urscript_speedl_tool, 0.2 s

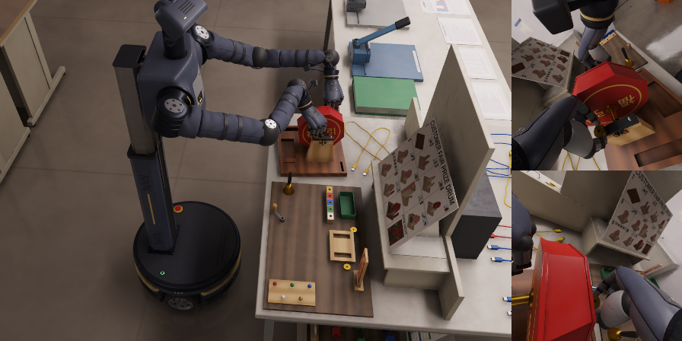R 271 1359 1495, 0 100 0, 78 0 -62, 9, tips 15 29 124, 15 61 125, 6 45 63, -10 42 57, -22 41 51. L 331 1358 1645, 0 100 0, -14 0 99, 9, tips 16 -29 124, 15 -62 126, 7 -44 63, -10 -42 57, -22 -41 51. Base. Camera 1535, 1 73 69, 100 -2 0

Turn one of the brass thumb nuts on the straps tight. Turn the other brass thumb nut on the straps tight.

speedl(in_tool([0.000, 0.000, 0.000, 0.00, 0.01, 0.02]), a=5) # right
rq_move(255) # right
set_thumb([0.000, 0.000, 0.000]) # right
set_index([0.000, 0.000, 0.000]) # right
set_middle([0.000, 0.000, 0.000]) # right
set_ring([0.001, 0.005, -0.005]) # right
set_little([0.000, 0.000, 0.000]) # right
speedl(in_tool([0.000, 0.000, 0.000, 0.00, 0.00, 0.02]), a=5) # left
rq_move(255) # left
set_thumb([0.000, 0.000, 0.000]) # left
set_index([0.000, 0.000, 0.000]) # left
set_middle([0.000, 0.000, 0.000]) # left
set_ring([0.000, 0.000, 0.000]) # left
set_little([0.000, 0.000, 0.000]) # left
set_base([0.000, 0.000, 0.00])
